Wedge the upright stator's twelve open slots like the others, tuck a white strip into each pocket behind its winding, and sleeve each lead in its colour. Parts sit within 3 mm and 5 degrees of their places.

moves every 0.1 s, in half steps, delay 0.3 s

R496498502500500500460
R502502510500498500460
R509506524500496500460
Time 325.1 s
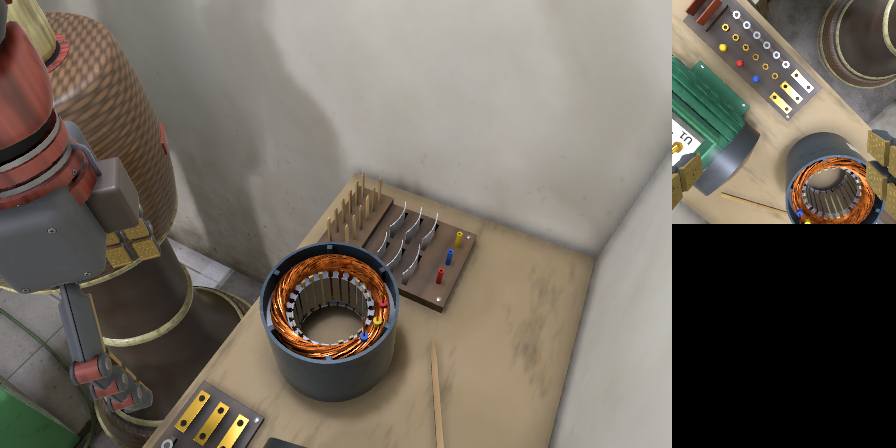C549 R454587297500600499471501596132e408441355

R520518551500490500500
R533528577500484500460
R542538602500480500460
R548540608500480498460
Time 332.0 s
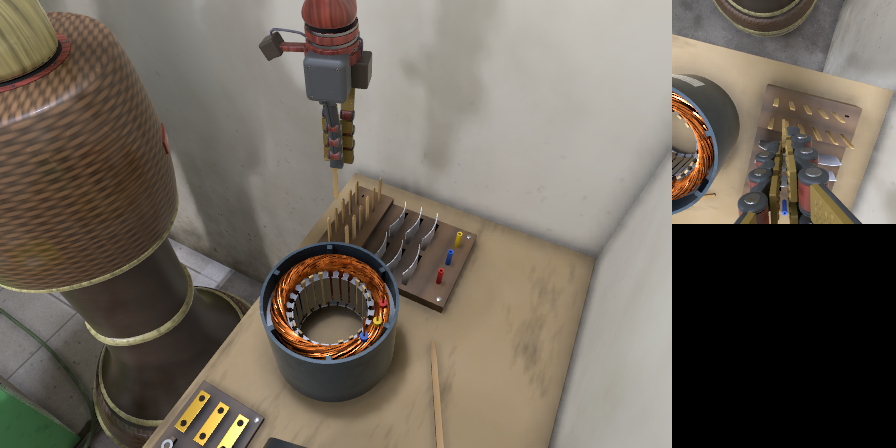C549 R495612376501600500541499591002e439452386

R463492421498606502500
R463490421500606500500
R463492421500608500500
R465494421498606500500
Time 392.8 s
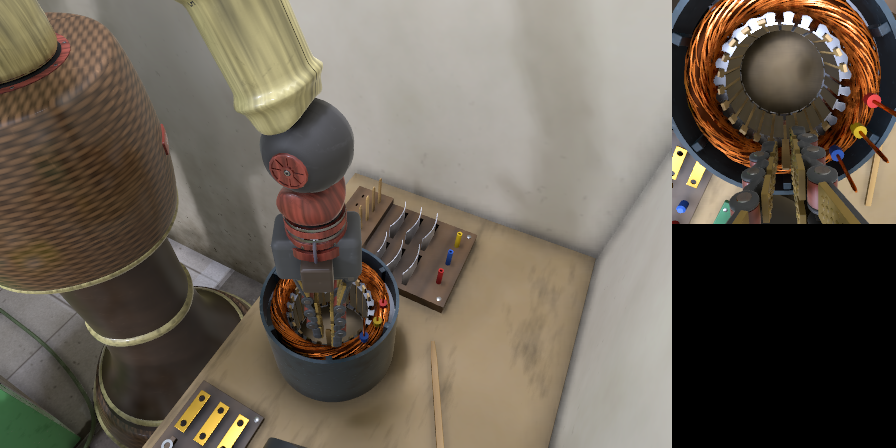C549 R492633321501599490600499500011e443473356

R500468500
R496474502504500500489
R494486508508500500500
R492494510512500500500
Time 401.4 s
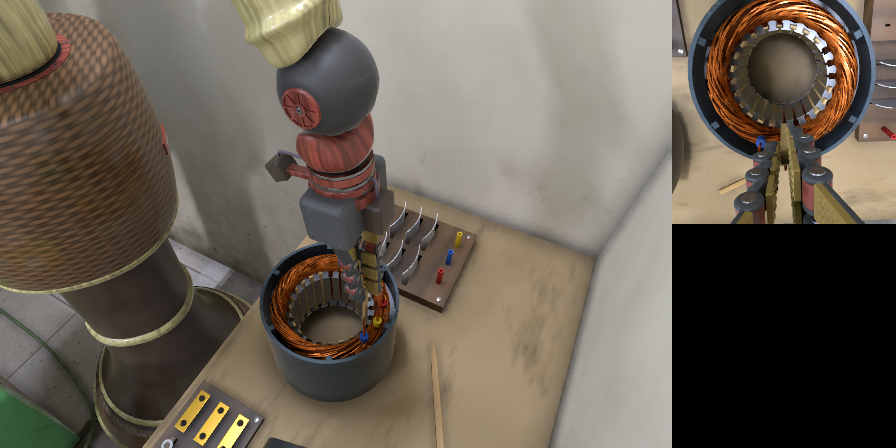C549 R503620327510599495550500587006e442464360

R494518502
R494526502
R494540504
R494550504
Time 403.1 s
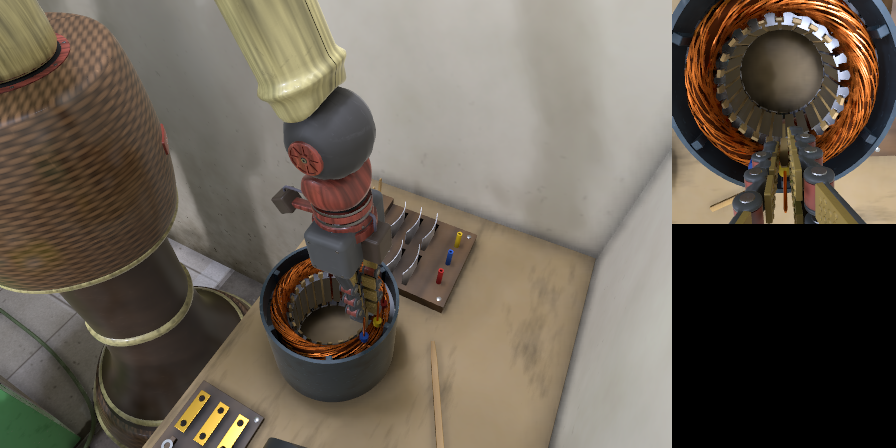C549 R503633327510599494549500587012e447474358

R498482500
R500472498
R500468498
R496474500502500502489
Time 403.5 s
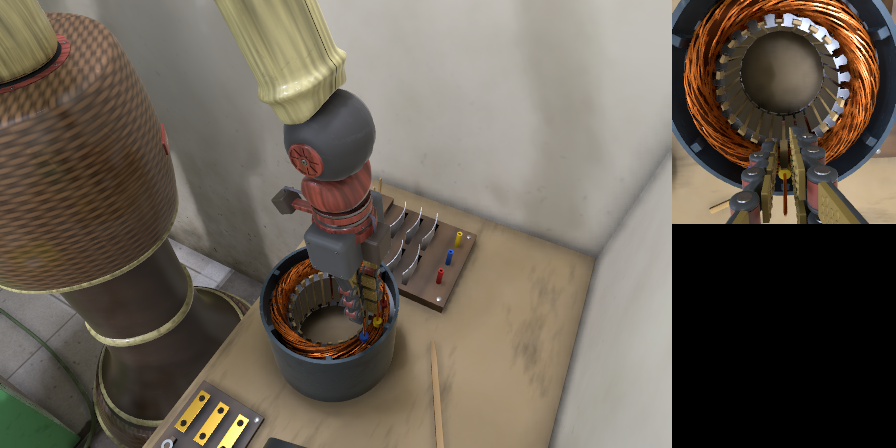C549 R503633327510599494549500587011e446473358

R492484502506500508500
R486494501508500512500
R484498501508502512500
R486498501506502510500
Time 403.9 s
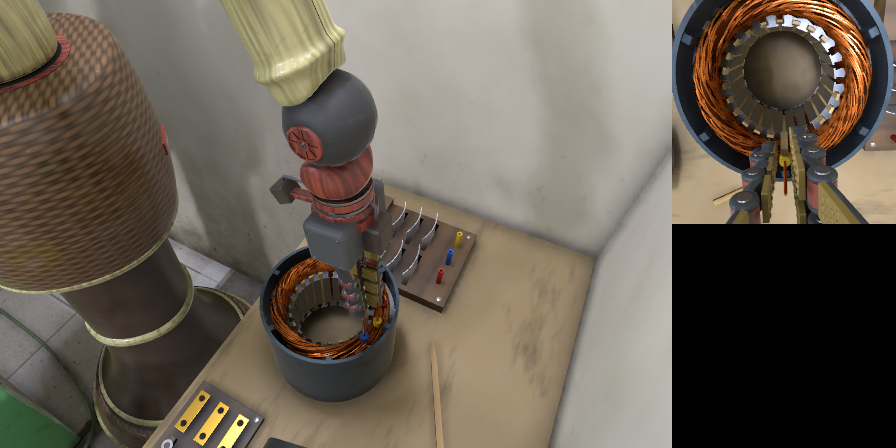C549 R503628327509599495549500587011e445470358

hold
R496500504
R496508504
R494520504
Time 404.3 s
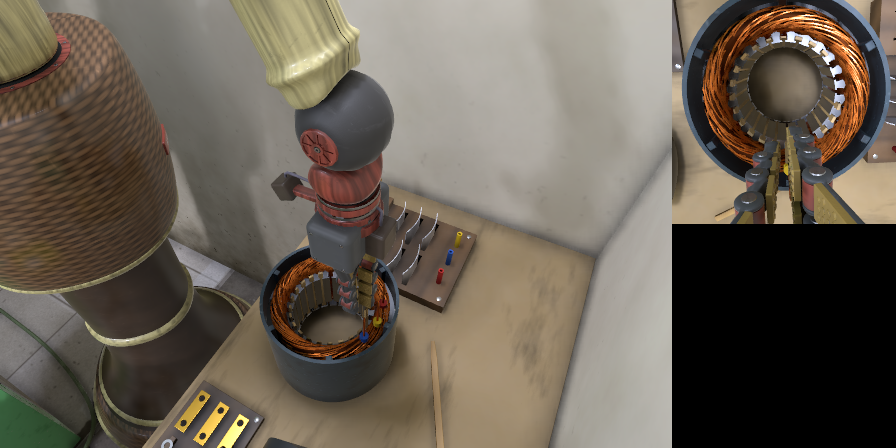C549 R501627327501600500550500587000e446471357

R494532502
R494542502
R492552504
R494550502
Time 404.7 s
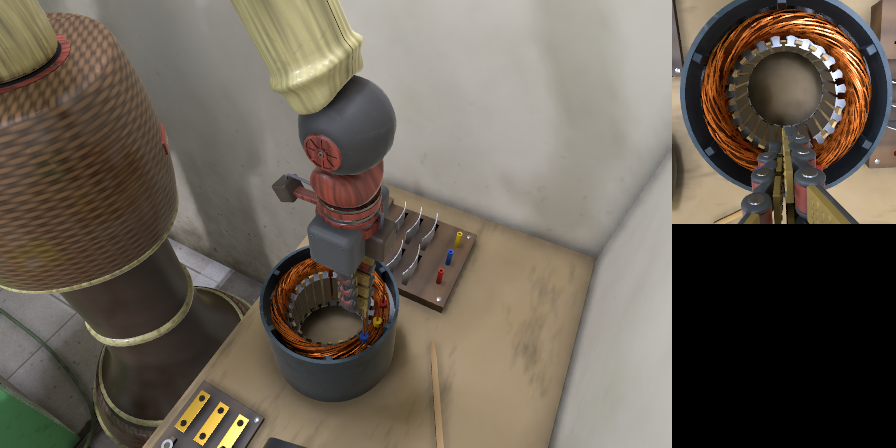C549 R500630327501600499550500587000e447473357

R492542502
R492530504
hold
hold
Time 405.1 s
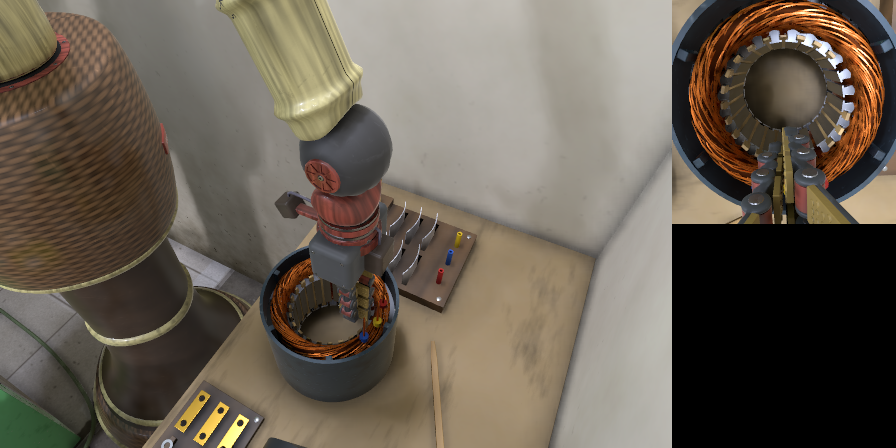C549 R500638327501600500550500587000e450478355

R496504500
R498492500502498502500
R498466506502494502500
R497442516500486500500
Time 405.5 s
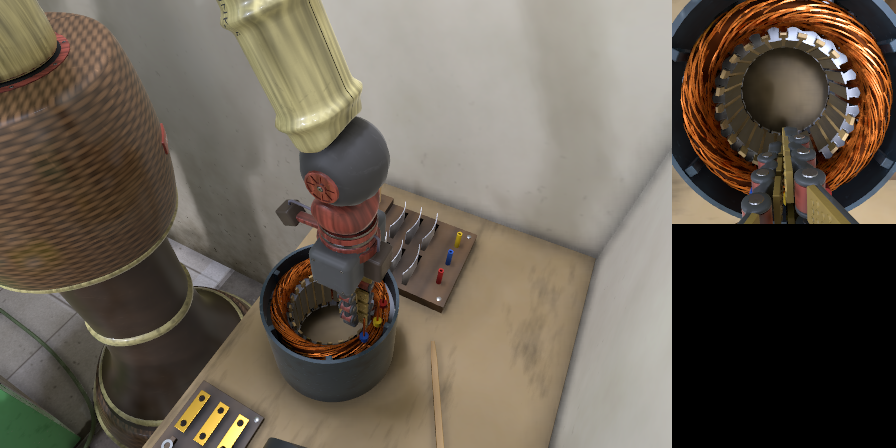C549 R500639328502600499550500587000e450479355

R496438550500458500500
R497454584500430500513
R498478608500410500500
R500494614500402500500
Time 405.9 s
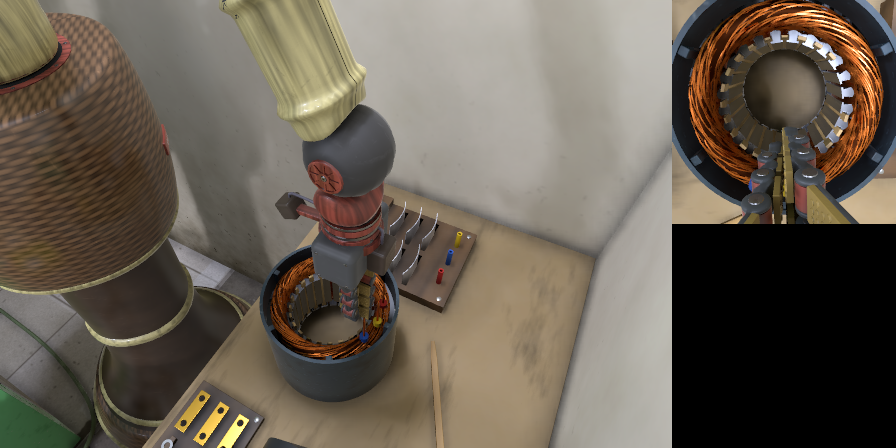C549 R501632329501600500543500590000e447472359

R500504614500400502500
R500504612500398500500
R500504614502398500500
R498510612502404500500
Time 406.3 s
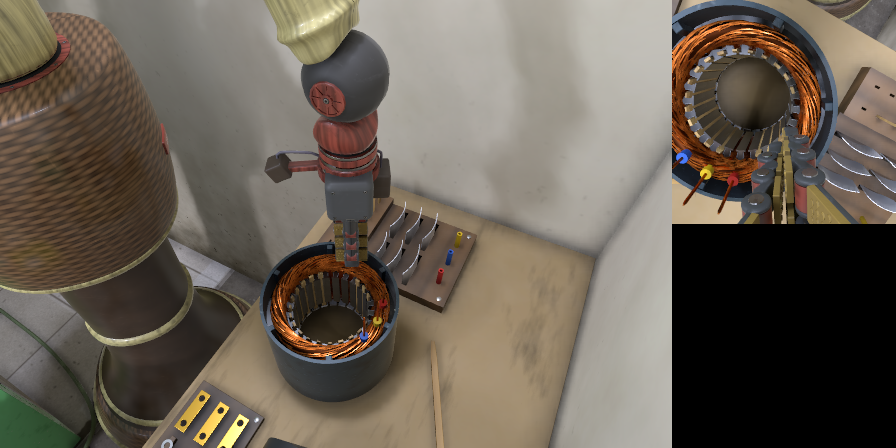C549 R501628353501600499474501597000e448467372

R501530590502422500500
R498554564502444500500
R497556532502470500500
R500542512502488498500
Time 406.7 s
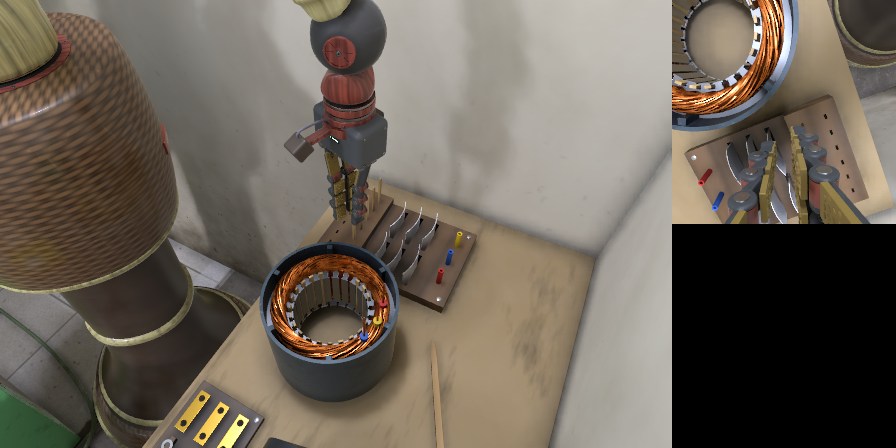C549 R501630373500600499424501565013e451468384

R498520502
hold
hold
hold
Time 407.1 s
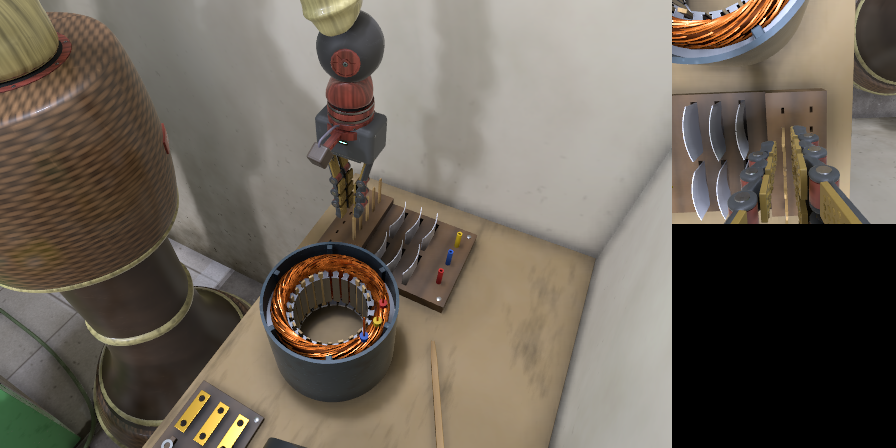C549 R502640379500600500413500549013e456475386

hold
R498510500
R498520498
R498526500
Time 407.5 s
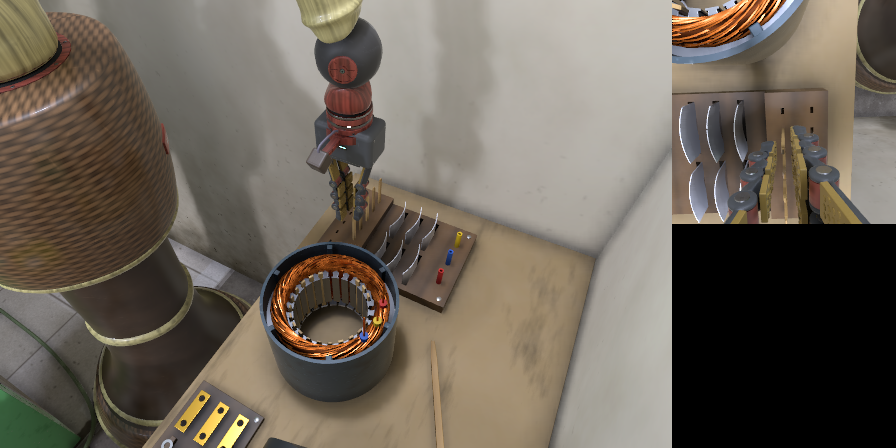C549 R501640379500600500413500549013e456475386

R498524500
R496514502
hold
hold
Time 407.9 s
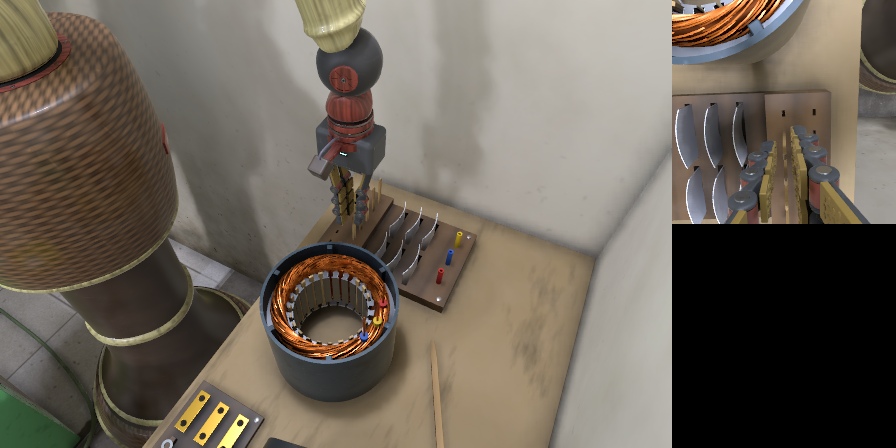C549 R502644379500600500413500549013e458478385

R498498500498502500487
hold
R498498500500500500500
R496498502
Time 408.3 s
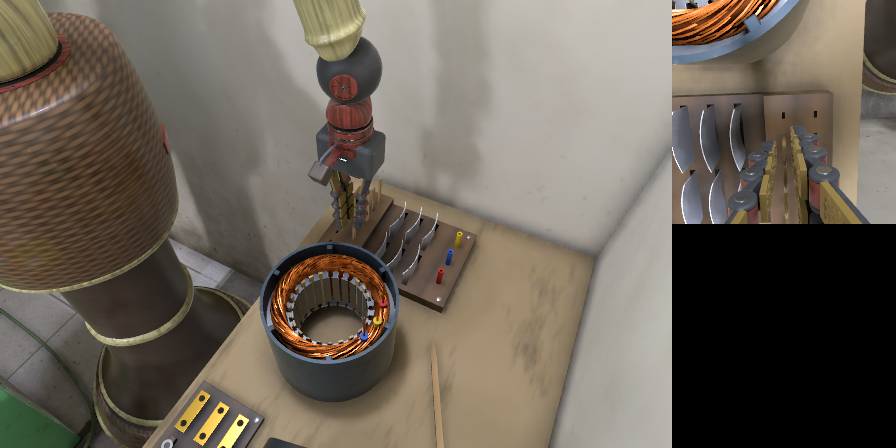C549 R501646379500600500413500549013e458479385

hold
hold
hold
hold
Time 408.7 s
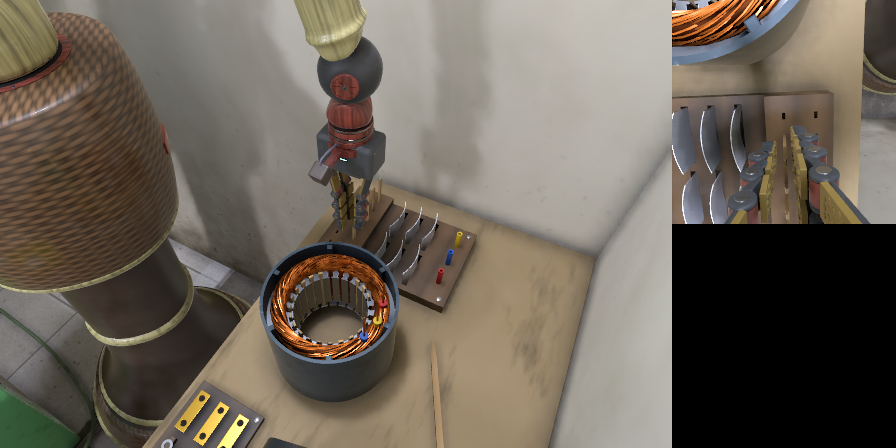C549 R502646379500600500413500550010e458479385

hold
hold
hold
hold
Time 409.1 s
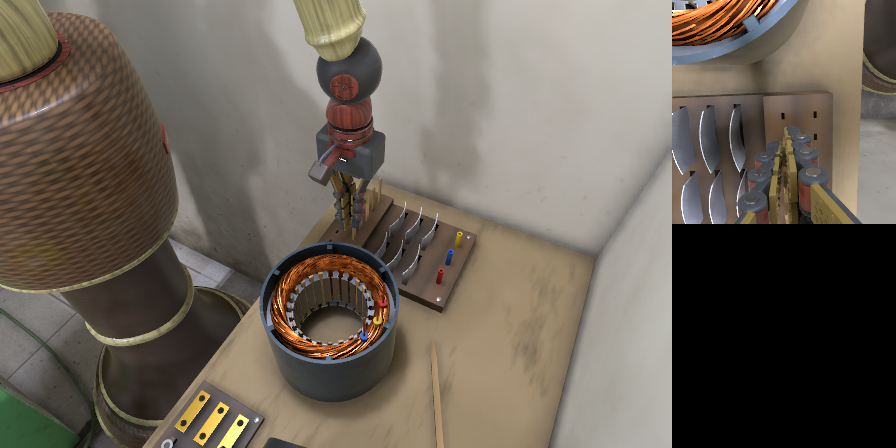C549 R501646379500600500413500550002e458479385

R498484500
R498468500
R498446500
R496432502
R498418498
R498410492500498500500
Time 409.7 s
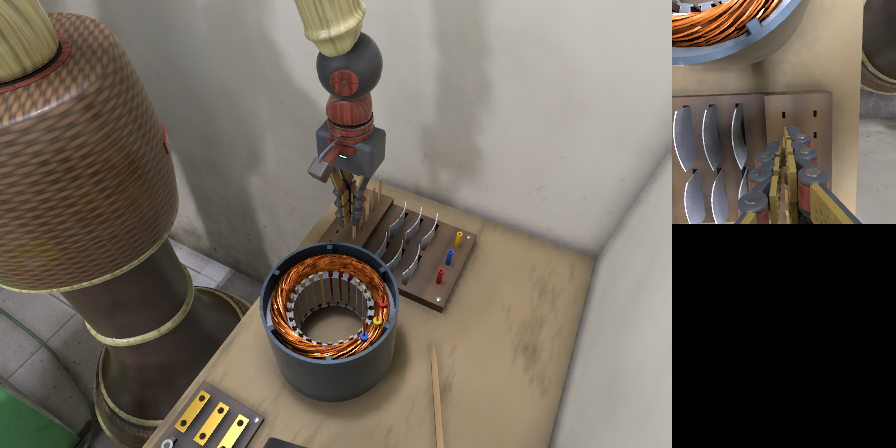C549 R502641379500600500413500550002e456475385

R501400472500496500500
R500398450500492500500
R505410422500488502500
R506432400500486502500
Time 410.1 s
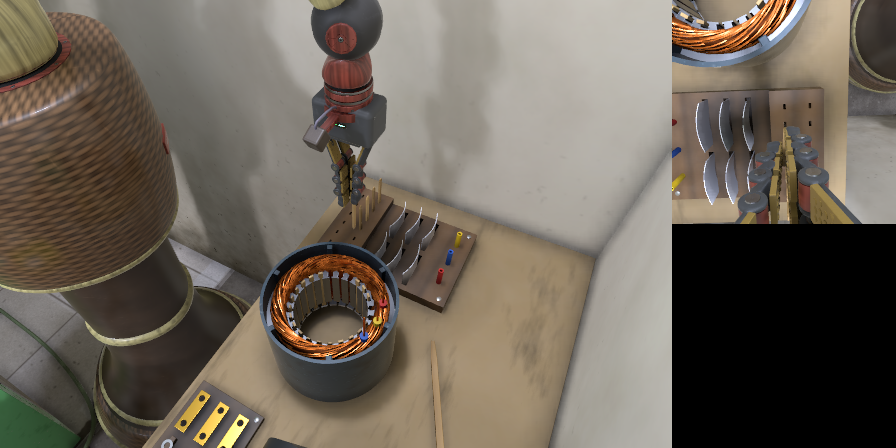C549 R502626378501600500413501549002e447462385

R510460384500484502500
R509478376500482500500
R509490374498480500500
R507498378498482498500
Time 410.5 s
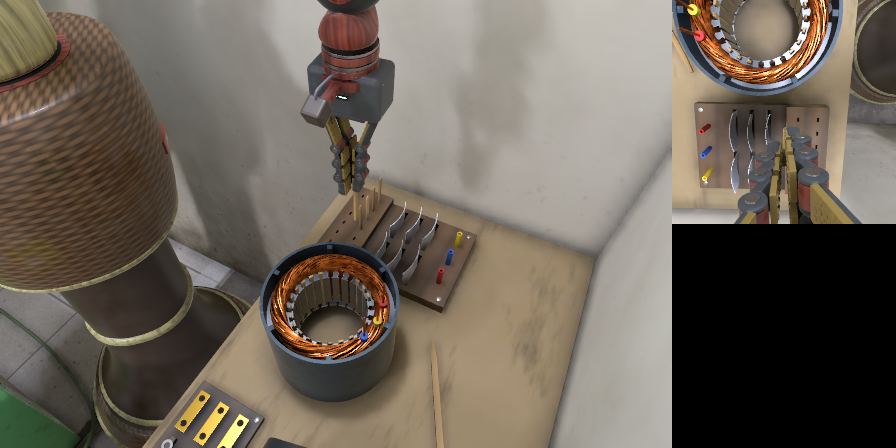C549 R503610361501600500409500542002e440455377

R506526398498484498500
R505554420498488500500
R502564456
R501550482
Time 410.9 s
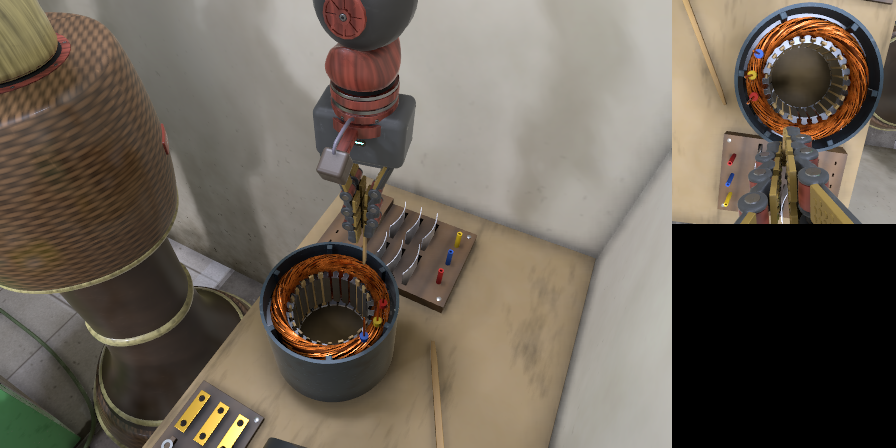C549 R505609334501600501404501529002e441459365

R496526500498498498500
hold
hold
hold
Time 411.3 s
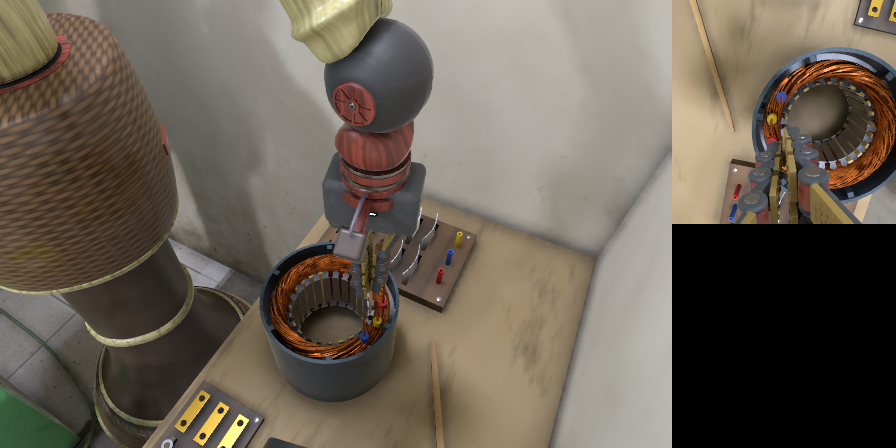C549 R506619328500600500403500526002e446467359

R498500500
hold
hold
R498502502
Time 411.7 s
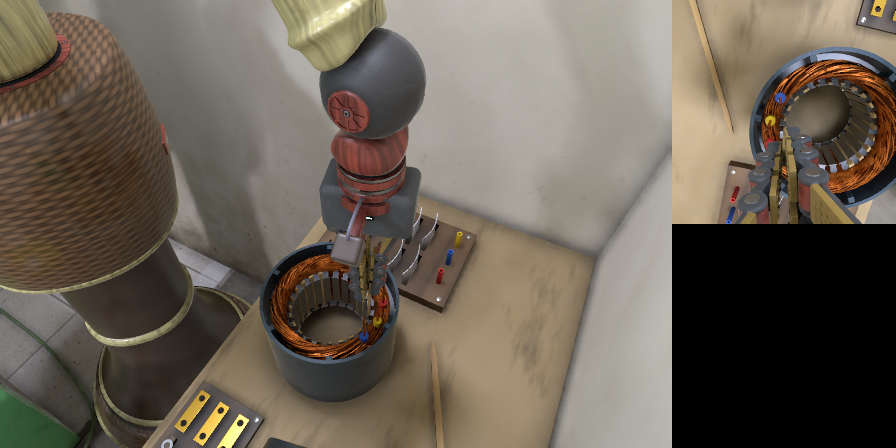C549 R506620328501600500403501525002e446467359

R498506502500502500500
R496512502
R496518502
R494532502
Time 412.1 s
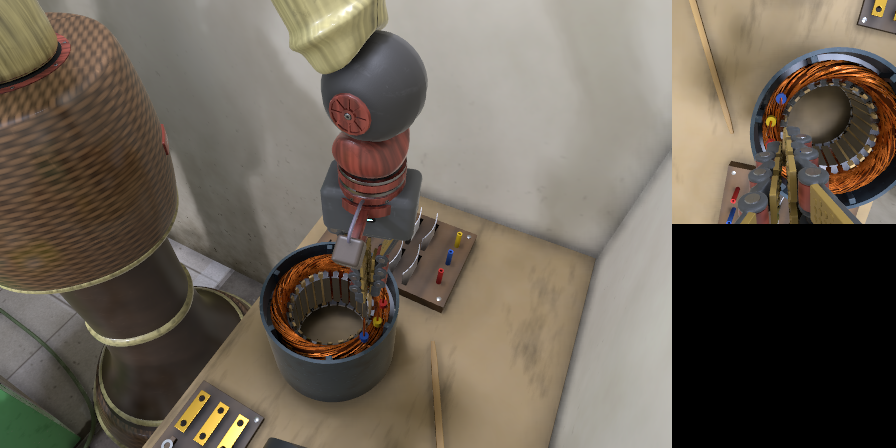C549 R506620328501600500403501525002e446468359

R494544504
R494552504
R494552504
R494536502
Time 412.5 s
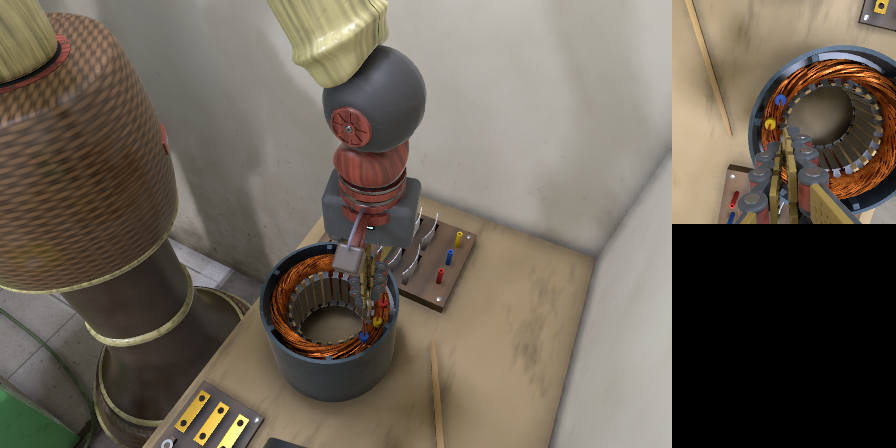C549 R506624328501600500403501526002e448471358

R494520504
hold
R494506504
hold
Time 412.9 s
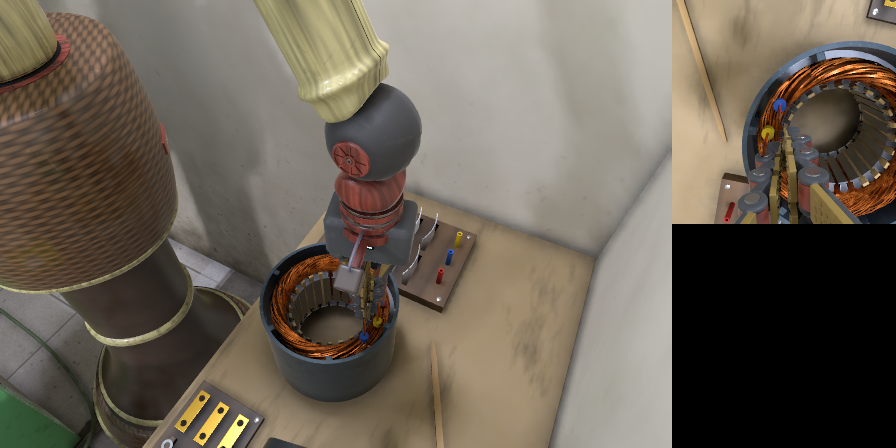C549 R506632328501600500403501526002e450476357

R494506502500500500510
R494506502500500500503
hold
hold
hold
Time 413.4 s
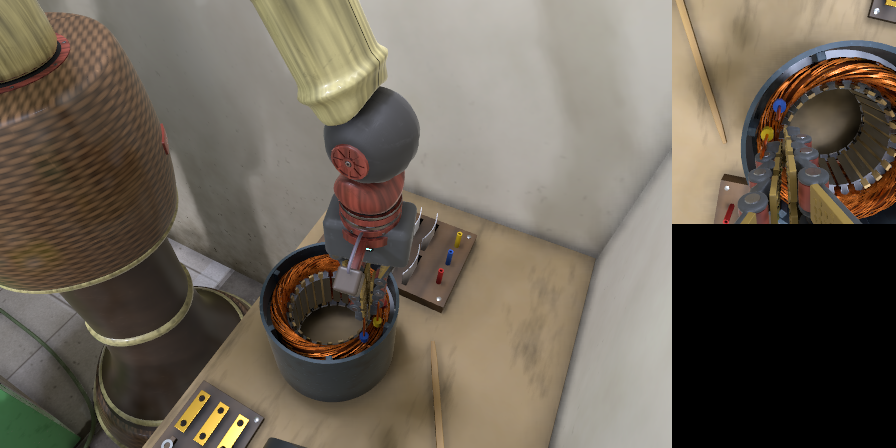C549 R506632328501600500403501526002e450476357

R498496502
hold
hold
Re528510495
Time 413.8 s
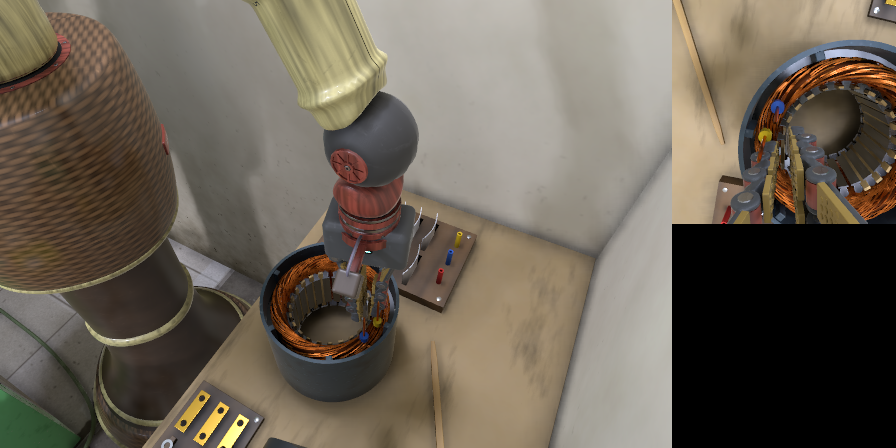C549 R505633328501600500403501526008e450476357

hold
hold
hold
R498486500
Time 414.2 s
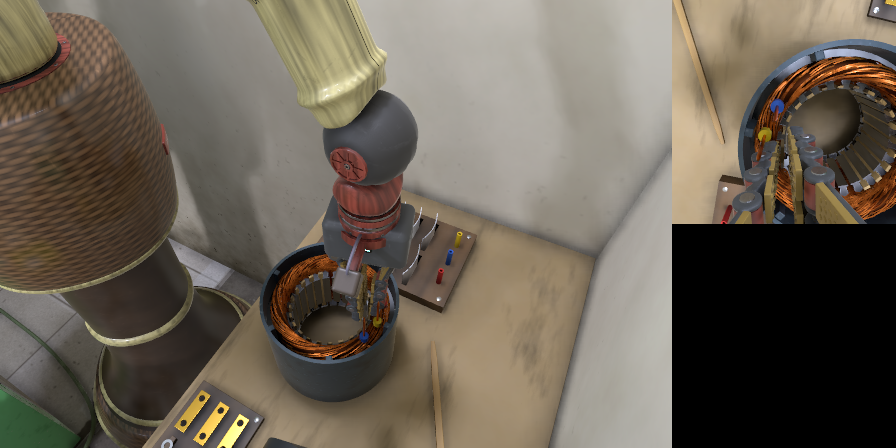C549 R506633328501600500403501526008e451475357

R498474500
R500468500
R496470500500502500492
R490480504500516502500
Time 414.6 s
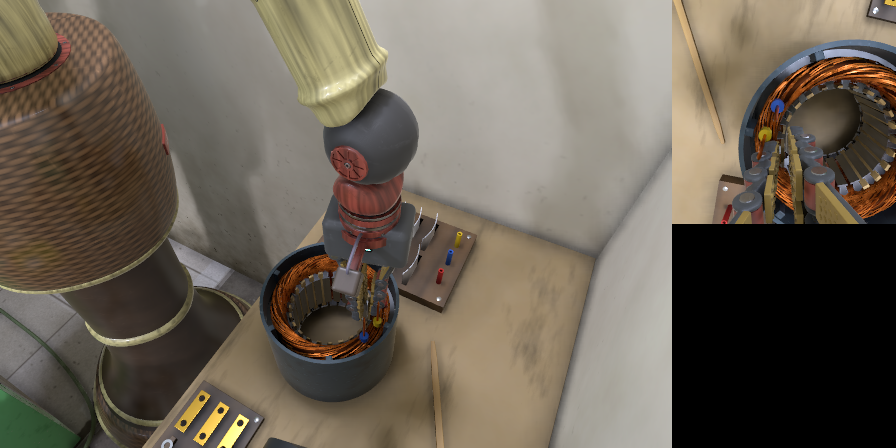C549 R506630328501600500403501526008e450474357

R480492507500534502500
R478500511500568502500
R482498507500598500500
R488496506500616500500
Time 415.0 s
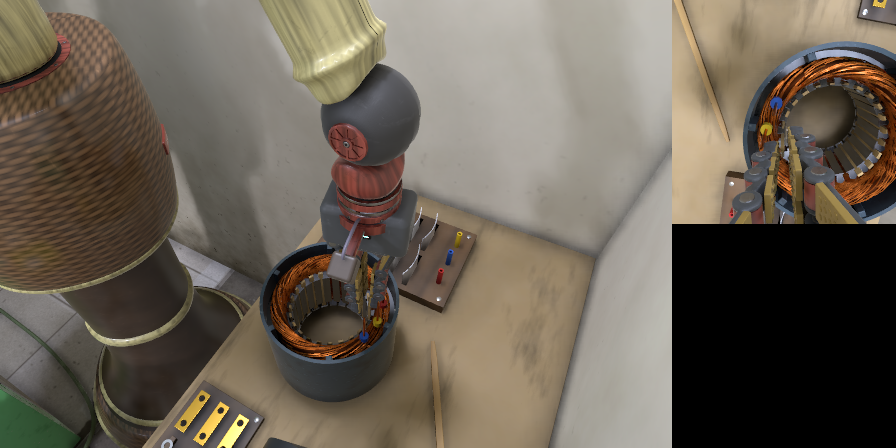C549 R504627329500600500407500537008e449471358

R492498502500622500500
R496498502500624500500
R498498500500618500500
R496498502500592500500
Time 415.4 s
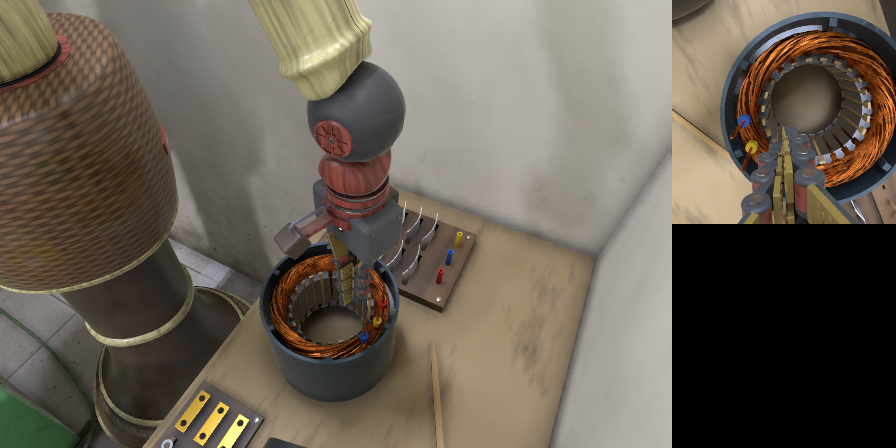C549 R502627330500600500466500594000e448470358

R496500502500564500500
R496506502500534500500
R496514502
R496528502
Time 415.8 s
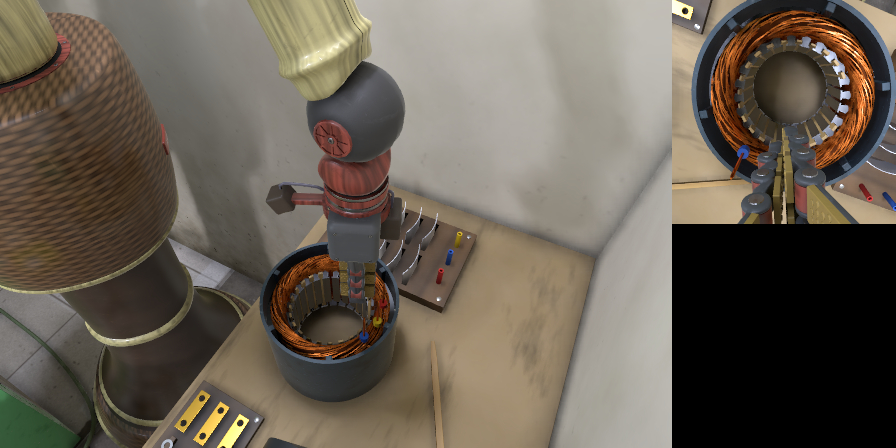C549 R502627330500600500524500597000e448470358

R494538502
R492550504
R492554504
R492546504
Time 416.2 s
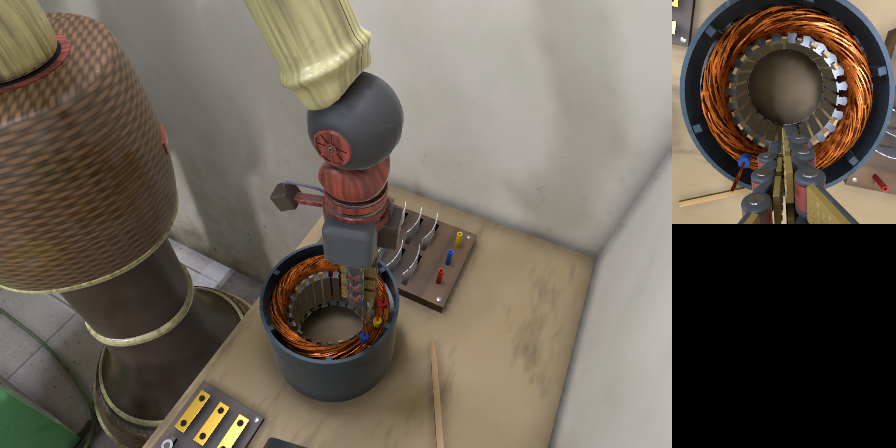C549 R502631330501600500526500597000e449473357

R492536504
R492522504
hold
hold
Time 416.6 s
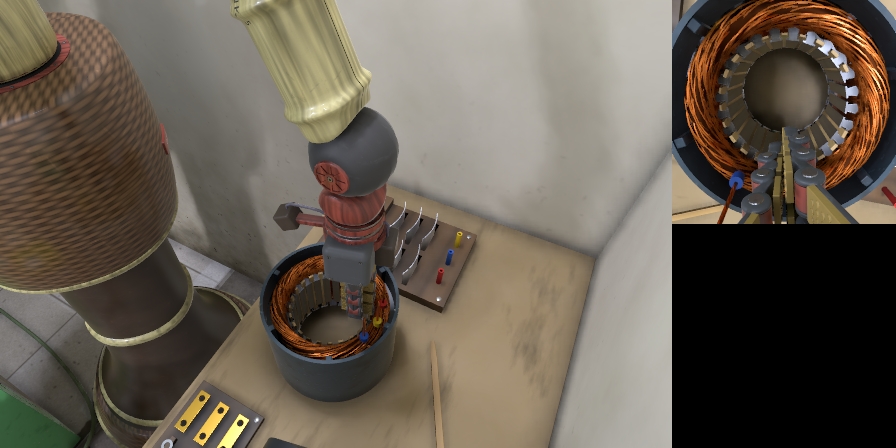C549 R502639330501600500526500597000e452478356

R496504502
R498492500
R498458502
R498426512500500500500
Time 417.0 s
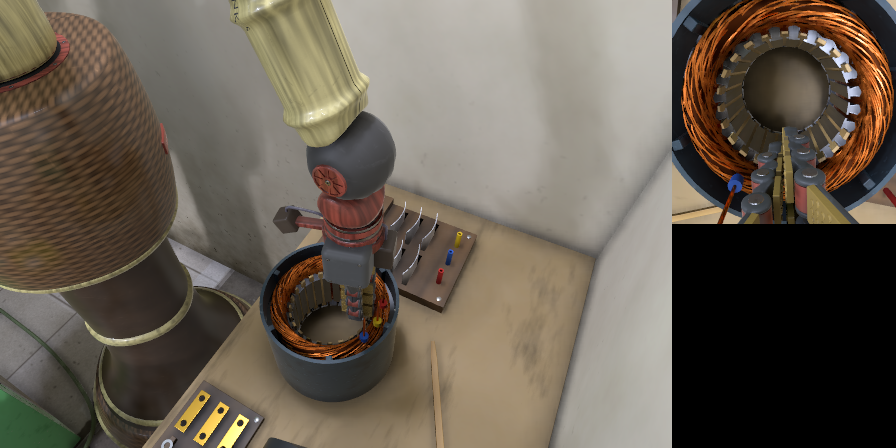C549 R502639330501600500526500597000e452479356

R498422546498506498500
R499448586498512496513
R502484614498514496500
R501506620498514494500
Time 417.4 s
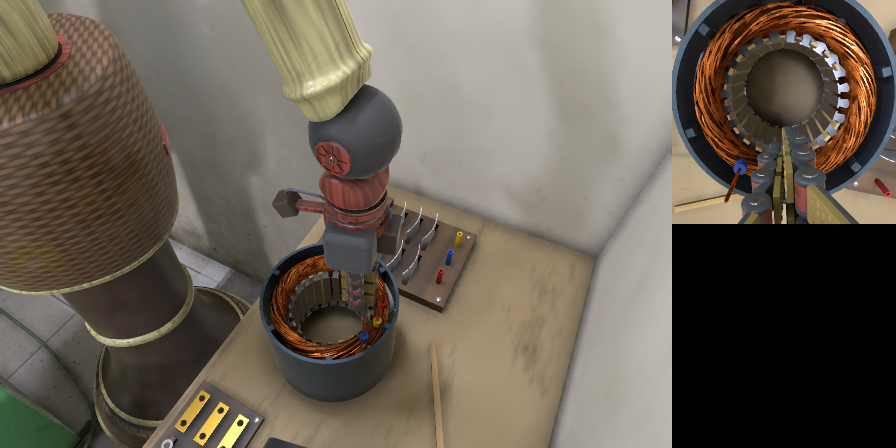C549 R502628332501600499527500596000e448470360

R501520620498516494500
R503518620500516494500
R501520622500516494500
R501520620498516494500
